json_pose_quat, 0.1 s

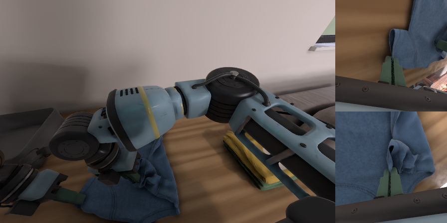R 405 35 800, -9 -31 -95, -30 -90 33, 2. L 397 189 788, -13 -50 -86, -22 -83 51, 3. Base. Head -16 38. Camera 243 -23 1166, 76 -21 -62, -27 -96 0
{"right": {"position": [0.405, 0.035, 0.800], "rotation": [0.164, 0.974, -0.157, -0.020], "gripper": 0.002}, "left": {"position": [0.397, 0.189, 0.788], "rotation": [0.264, 0.956, -0.124, -0.033], "gripper": 0.003}, "base": [0.000, 0.000, 0.000], "head": [-0.275, 0.669]}

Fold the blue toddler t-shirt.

{"right": {"position": [0.405, 0.030, 0.817], "rotation": [0.151, 0.980, -0.132, -0.019]}, "left": {"position": [0.397, 0.188, 0.788], "gripper": 0.001}}
